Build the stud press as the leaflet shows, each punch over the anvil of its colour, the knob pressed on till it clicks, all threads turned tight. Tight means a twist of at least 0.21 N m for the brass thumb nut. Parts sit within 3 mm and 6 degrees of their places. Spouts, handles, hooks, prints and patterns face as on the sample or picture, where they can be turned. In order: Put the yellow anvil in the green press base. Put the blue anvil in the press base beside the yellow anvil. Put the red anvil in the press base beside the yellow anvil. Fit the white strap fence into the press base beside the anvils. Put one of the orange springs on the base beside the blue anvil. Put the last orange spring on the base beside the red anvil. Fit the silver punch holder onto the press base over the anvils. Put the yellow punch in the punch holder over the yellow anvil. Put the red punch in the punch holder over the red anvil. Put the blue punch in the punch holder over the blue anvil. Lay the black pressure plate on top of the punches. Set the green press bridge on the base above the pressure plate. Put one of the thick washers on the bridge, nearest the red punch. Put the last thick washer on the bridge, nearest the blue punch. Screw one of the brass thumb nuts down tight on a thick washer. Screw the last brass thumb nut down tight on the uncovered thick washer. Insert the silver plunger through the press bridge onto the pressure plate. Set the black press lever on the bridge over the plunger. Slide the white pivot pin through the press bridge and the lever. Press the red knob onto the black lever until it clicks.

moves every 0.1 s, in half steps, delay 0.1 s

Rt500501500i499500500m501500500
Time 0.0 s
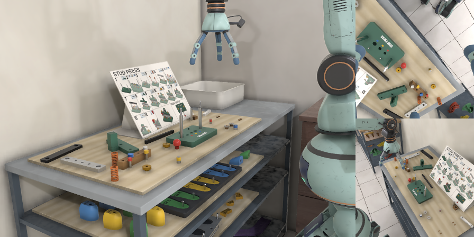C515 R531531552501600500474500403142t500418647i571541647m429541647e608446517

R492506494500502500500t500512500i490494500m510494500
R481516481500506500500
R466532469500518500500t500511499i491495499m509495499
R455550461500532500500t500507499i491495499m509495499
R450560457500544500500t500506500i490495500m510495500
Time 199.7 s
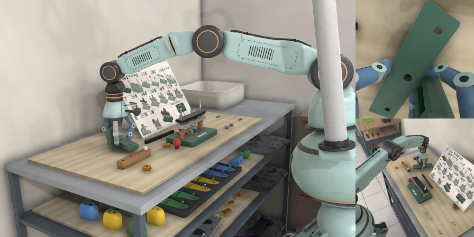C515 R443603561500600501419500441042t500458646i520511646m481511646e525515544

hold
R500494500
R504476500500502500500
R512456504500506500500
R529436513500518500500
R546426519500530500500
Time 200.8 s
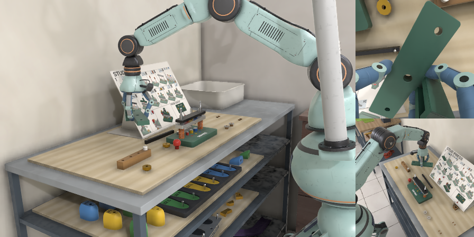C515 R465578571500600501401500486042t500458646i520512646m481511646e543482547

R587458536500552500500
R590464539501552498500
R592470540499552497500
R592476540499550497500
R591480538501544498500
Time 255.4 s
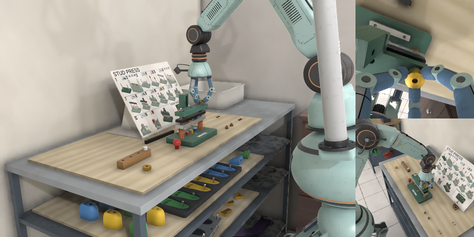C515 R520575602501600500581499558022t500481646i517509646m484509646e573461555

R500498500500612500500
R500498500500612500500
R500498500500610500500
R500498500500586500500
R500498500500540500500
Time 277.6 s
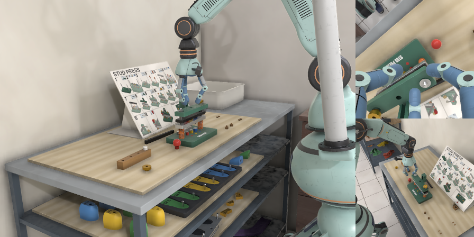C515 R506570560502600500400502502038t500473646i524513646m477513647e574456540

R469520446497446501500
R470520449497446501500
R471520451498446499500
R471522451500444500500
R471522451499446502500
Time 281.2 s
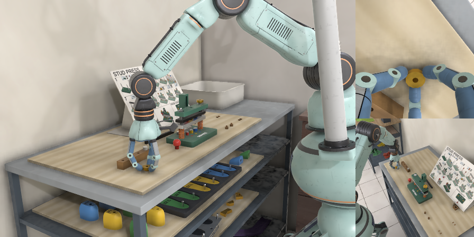C515 R473607509501600500469501405024t500480647i518510647m483510648e537485521

Rt500504498i496498498m505497497
Rt500508496i491495495m511494494
hold
hold
hold
R500490500
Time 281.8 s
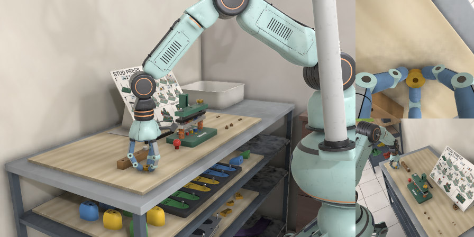C515 R473607509501600500469501405022t500481646i517509646m484509646e537486521

R500482500
R500478500
R500480500
hold
hold
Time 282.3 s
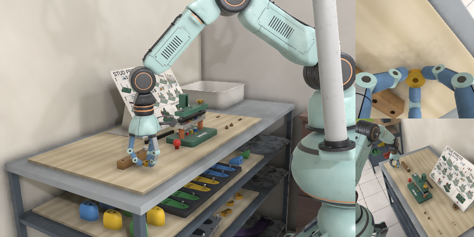C515 R473603509501600500469501405022t500481646i517509646m484509646e538483521

R500500500
hold
R501496503
R506484514500498500500
R513472531500496500500
R522460554500490500500
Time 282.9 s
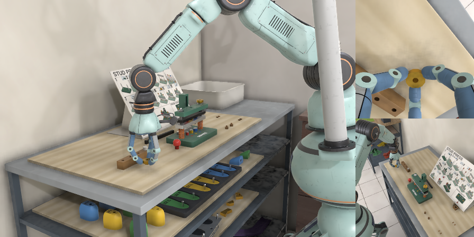C515 R474600511501600500470501405022t500481646i517509646m484509646e540480523

R531454572499486497500
R535454581499482497500
R536454584499478497500i491495496m510494495
R536456584500476500500
R537456586500474500500
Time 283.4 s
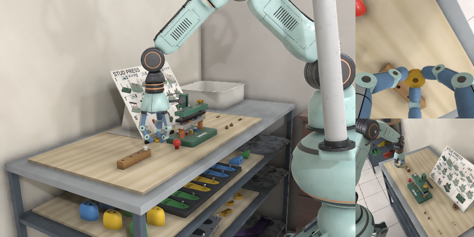C515 R482588531502600499486500401022t500481646i517509646m484509646e552470533

R538456589498474499500
R537460586498474499500
R536460588500474500500
R536462588500476500500
R536466588500480500500m509494495
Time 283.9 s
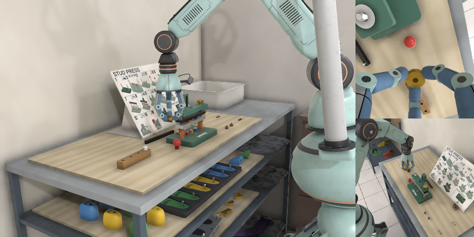C515 R493577555501600498510498401022t500481646i517509646m484509646e563463541

R533472580500484500500m509494496
R526482563502490501500
R519494541503494499500
R510500521
R501500507500500500500
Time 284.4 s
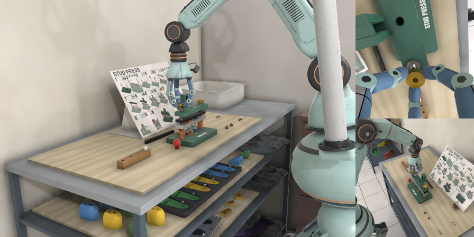C515 R500572573501600498521498402022t500481646i517509646m484509647e568461545

hold
hold
R500504500503500499500
R500506500
R501508498502502501500
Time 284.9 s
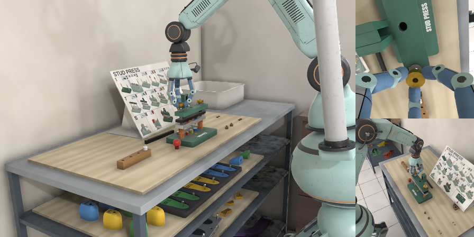C515 R500572573501600499521499402022t500481646i517509646m484509647e567461545

R501508498502502501500
R500508500
R500508500
hold
hold
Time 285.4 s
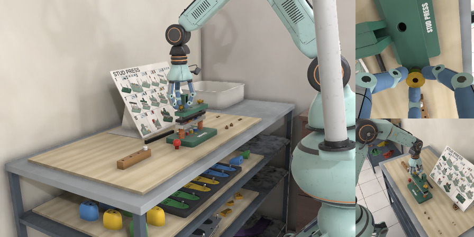C515 R500574573501600500520499402022t500481646i518509646m484509646e567461545

hold
R500500500500522500500
R500500500500546500500
R500500500500566500500
R500500500500582500500
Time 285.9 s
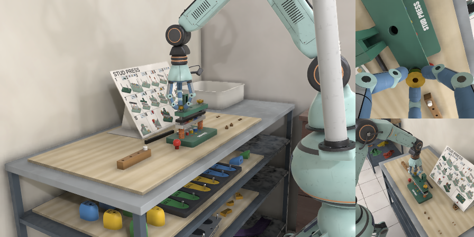C515 R500574573501600500481500402022t500481646i518509646m484509646e567461545

R500500500500588500500
R500498500500586500500t500508497i489495495m510494495
R502498501500588500500i490496495
R502500501500590500500i488495495m511493495
R500500500500588500500t500509496i487494494m512492493
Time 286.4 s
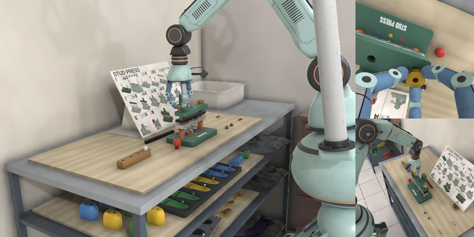C515 R501574573501600500419500441022t500481646i518509646m485510646e567461545

R500498500500588500500t500510496m513491493
R500500500500588500500i486494494
R500500500500590500500t500509496i487495494m511492494
R502498501499588502500t500510495i486494493m512491493
R502500501499588502500
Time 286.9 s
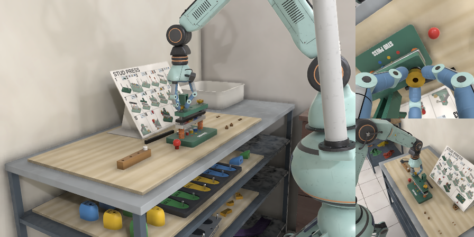C515 R501574573500600500402500520022t500481646i518509646m485509646e567461545

R501500498500588500500t500510496
R501498498500588500500
R500498500500590500500
R500500500500588500500
R501500498500586500500
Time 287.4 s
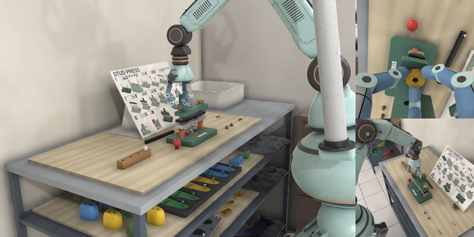C515 R501574572500600500457500590022t500481646i518509646m484509646e567461545

R501500498500588500500
R500500500500588500500
R500500500500588500500
R500500500500590500500
R500500500502588501500
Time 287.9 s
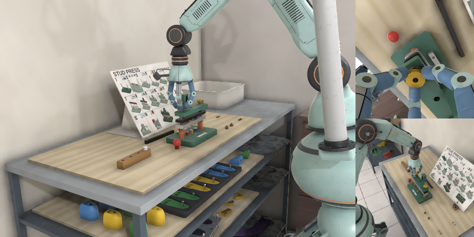C515 R501574572501600501538499592022t500481646i518509646m484509646e567461545

R500500500502590501500
R500500500500590500500
R500500500500588500500
R498500499500588500500
R498500499500588500500t500509496i488496494m511493494
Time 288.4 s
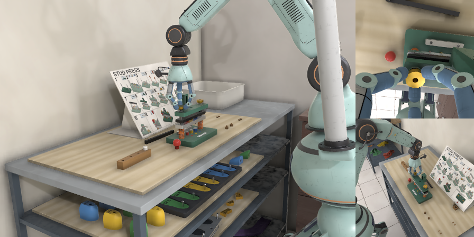C515 R501574572501600501591499541022t500481646i518509646m484509646e567461545

R500500500500584500500t500510495i486495493m512492493
R500500500502568501500
R500500500502548501500t500508497i488495495m510493495
R500498500500526500500t500506498i491496496m508494496
hold
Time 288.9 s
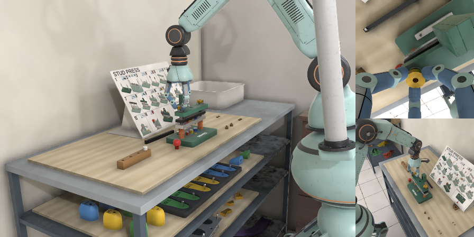C515 R500574572501600501599499487022t500481646i517509646m484509646e567461545

R500500500t500507497
hold
R500500500500500500500t500505498i493497497m507496497
Rt500502499i498499499m502499499
Rt500499500i501501500m499500500
Rt500497500i503502500m497501500
Rt500496500i503502500m497502500
hold
Ri501500500m497502500
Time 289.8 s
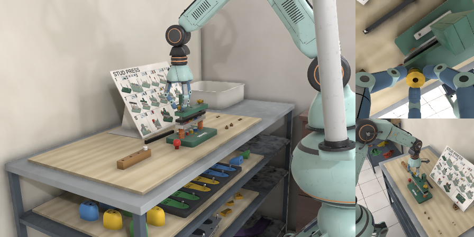C515 R500574572501600501599499487031t500476646i521512646m481511647e567461545

Rt500499500i500501500
Rt500499500
hold
R501502498499494502500
R501502498499454502500
R502500501500412500500
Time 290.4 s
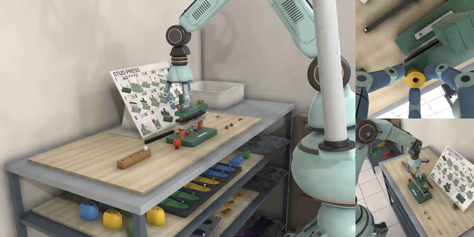C515 R501575572500600500599500511033t500475646i521512646m479512647e567461545

R501500503501394498500
R500500500501392498500
R500500500500390500500
R500500500500390500500
R500500500500390500500
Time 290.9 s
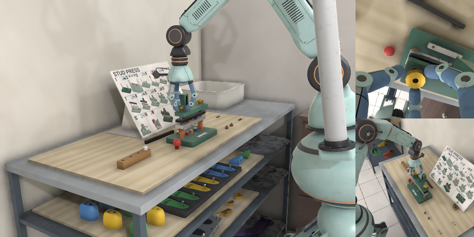C515 R501575572500600501542499591033t500475646i521512646m479512647e567461545

R500500500498390499500
R500500500499390497500
R500500500501392498500
R500500500500390500500
R500500500500390500500
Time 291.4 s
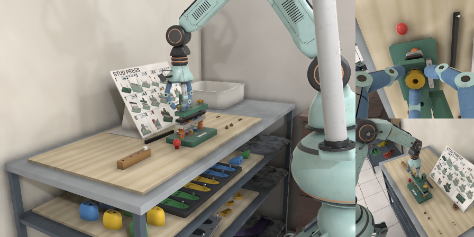C515 R501575572501600501451500587033t500475646i521512646m479512647e567461545

R500500500500392500500
R500500500500388500500
R500500500501390498500
R500500500501390498500
R500500500498392499500
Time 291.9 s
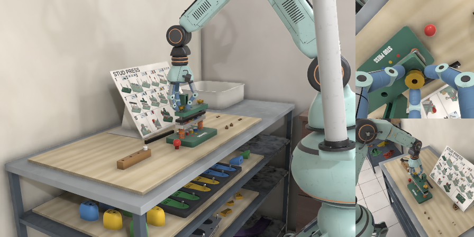C515 R501575572501600501400501502033t500475646i521512646m479512647e567461545

R500500500498390499500
R500500500500390500500
R500500500500390500500
R500500500501390498500
R500500500501390498500
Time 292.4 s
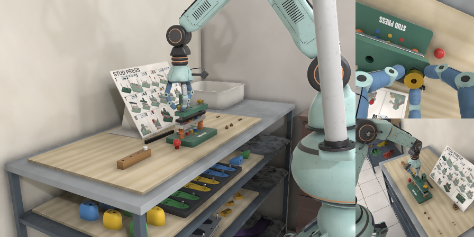C515 R501575572501600500448501414033t500475646i521512646m479512647e567461545

R500500500500392500500
R500500500500390500500
R500500500500390500500
R500500500500390500500
R500500500500388500500
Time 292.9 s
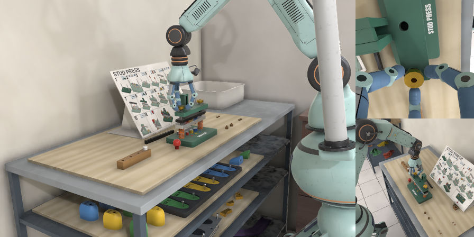C515 R501575572501600500547500412033t500475646i521512646m479512647e567461545

R500500500500396500500
R500500500500436500500
hold
hold
hold
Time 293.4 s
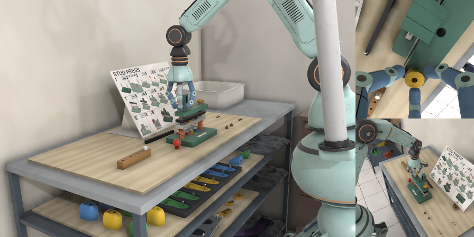C515 R501575572501600500583500445033t500475646i521512646m479512647e567461545

R499500502500500500500t500505500i497498500m505497500
hold
Rt500505500
R500500500500508500500t500505500i497498500m505497499
R499500502500546500500t500500501i497498500m500500499
R499500502500588500500t500501499i499500500m502499499
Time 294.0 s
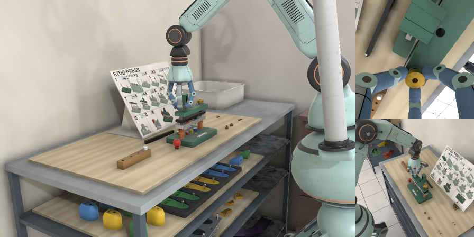C515 R500575572501600500574500433025t500480647i518510647m483511647e567461545

R500500500500608500500t500505498i494498498m507495497
R501500498500610500500t500510496i489495495m512492495
R500500500500610500500t500512495i486493493m514491493
R500500500500610500500i486494493
R500500500500610500500i486495493
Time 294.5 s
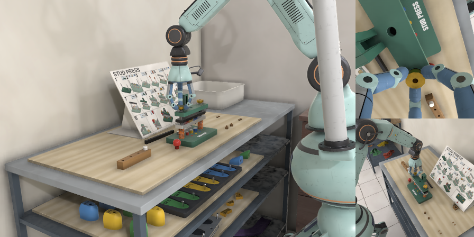C515 R501575573501600500480501402022t500482647i518508646m484510646e567461545

R498500499500608500500m512491493
R498500499500610500500
R498500499500612500500
R498500499500610500500
R498500499499610502500
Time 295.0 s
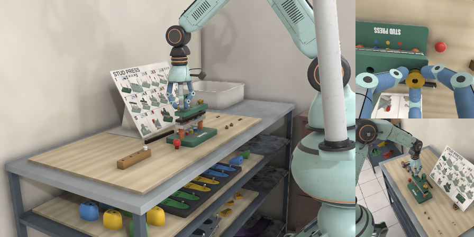C515 R501575573501600500403501477022t500482647i517508646m484509646e566462545

R498500499499610502500
R498498499500610500500i486497494m512491493
R498500499500612500500
R497500501500612500500
R499498502500610500500
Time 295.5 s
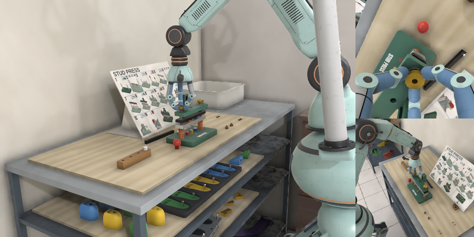C515 R501575572501600500432501573022t500482647i517509646m483509646e566461545

R499500502500610500500
R499500502502610501500
R499498502502610501500
R500498500500610500500
R500500500500610500500
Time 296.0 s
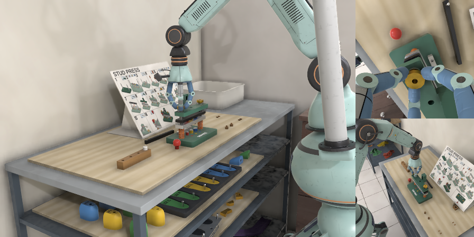C515 R501575572501600500519500598022t500482646i516510646m483509646e566462545

R499500502502610501500
R500498500502610501500
R500498500500610500500
R502498501500612500500
R502498501500610500500
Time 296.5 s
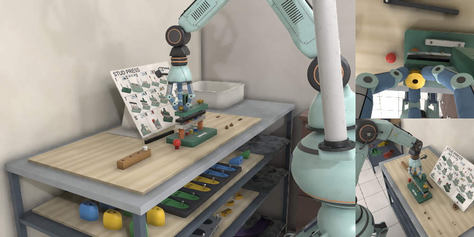C515 R500575573501600500597499523022t500482646i516510646m483509646e566462545

R500498500500604500500
R500498500500566500500
hold
R501498498t500507497i492497496m510494496
hold
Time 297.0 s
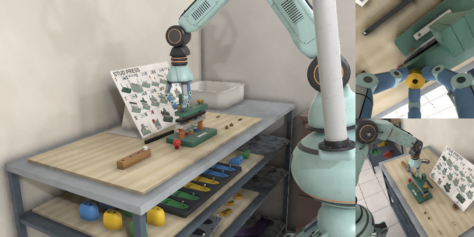C515 R500575573501600500599499484022t500482646i517510646m483510647e567462545

hold
Ri491497496
Rt500504498i495498498m505497498
Rt500501500i499500500m500500499
Rt500498500i502501500m498501500
Rt500496500i503502500m496502500
Rt500496500i504502500
Rt500497500i503502500
Rt500498500i501501500m498501500
hold
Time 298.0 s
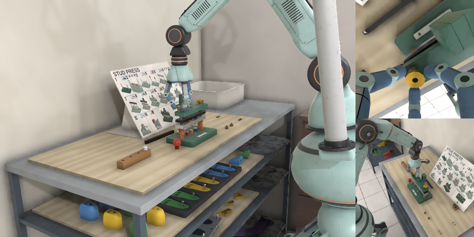C515 R501575572501600500599499484033t500476647i521513646m478512647e567461545

hold
R500502500
R500502500500476500500
R500502500500432500500
R500500500500400500500
R500500500500392500500
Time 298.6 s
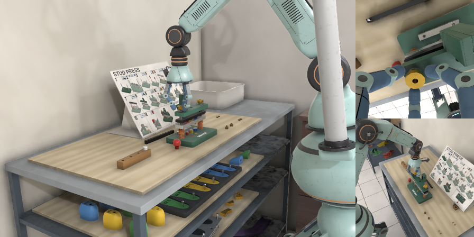C515 R501575572501600500596499528034t500476647i521513646m478512647e566462545

R500500500500392500500
R500500500500388500500
R500500500500390500500
R500500500500390500500
R499500502500390500500
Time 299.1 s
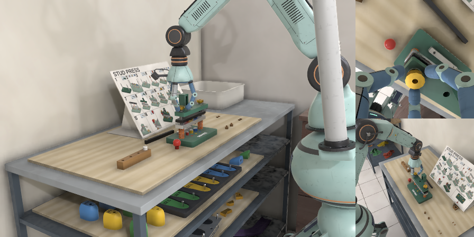C515 R501575572501600500514499599034t500476647i521513646m478512647e566461545

R499500502500390500500
R500500500500392500500
R500500500498390499500
R500500500498388499500
R500500500500390500500
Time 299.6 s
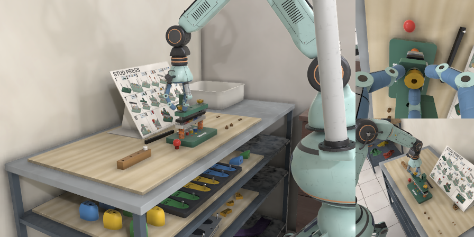C515 R500575573501600500421501561034t500476647i521513646m478512647e566462545

R500500500500390500500
R500500500500390500500
R500500500500390500500
R500500500500390500500
R500500500500390500500
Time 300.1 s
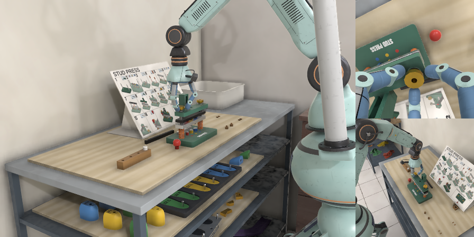C515 R500575573501600500407501463034t500476647i521513646m478512647e567461545

R500500500500390500500
R500500500500390500500
R500500500500390500500
R500500500500390500500
R500500500500390500500
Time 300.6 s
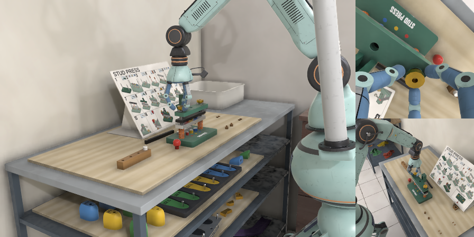C515 R500575573501600500486500401034t500476647i521513646m478512647e566462545

R500500500500390500500
R500500500500390500500
R500500500500390500500
R500500500500388500500
R500500500500414500500
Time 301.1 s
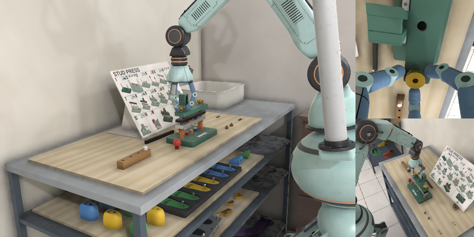C515 R500575573501600500577499436034t500476647i521513646m478512647e566462545

R500500500502460501500
hold
R501500498500498500500
hold
hold
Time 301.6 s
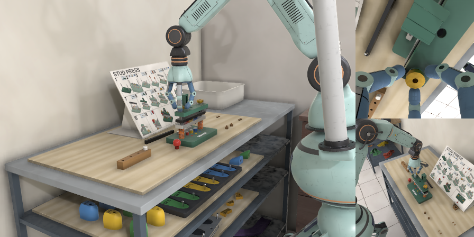C515 R500575572501600500583499445034t500476647i521513646m478512647e566461545

Rt500506500i496497500m505497500
hold
Rt500506500m505497500
Rt500501499i496498500m506497499
Rt500502499i499499499m503499499
Rt500506497i494496497m507496496
Rt500511496i489493494m512494494
Rt500512495i486492493m514492492
hold
